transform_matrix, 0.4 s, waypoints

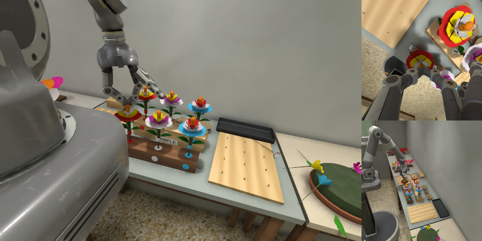R 453 98 217, 7 -8 -99, 61 -78 10, 0, tips 0 -7 174, 30 115 165, 0 10 178, -30 115 165. Base. Camera -23 -204 451, 85 19 -49, 27 -96 8
matrix: 0.788 0.612 0.073 0.453 0.616 -0.784 -0.076 0.098 0.011 0.105 -0.994 0.217; gripper: 0.000; thumb: 0.000 -0.007 0.174; index: 0.030 0.115 0.165; middle: 0.000 0.010 0.178; ring: -0.030 0.115 0.165
base: 0.000 0.000 0.000

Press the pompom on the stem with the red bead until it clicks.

matrix: 0.788 0.612 0.064 0.453 0.615 -0.784 -0.077 0.097 0.003 0.100 -0.995 0.211; thumb: 0.000 -0.006 0.174; index: 0.030 0.114 0.166; middle: 0.000 0.006 0.177; ring: -0.030 0.117 0.164
